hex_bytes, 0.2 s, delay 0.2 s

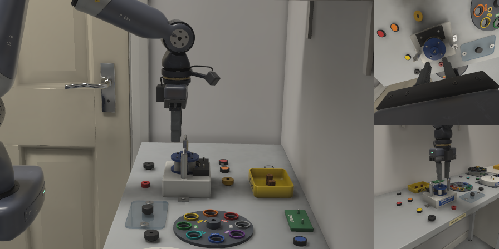R -22 359 1238, -1 100 0, -4 0 -100, 31. Camera 1340, 0 26 97, 100 -1 0

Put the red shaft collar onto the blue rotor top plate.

6B47FE9C4800800800B6D
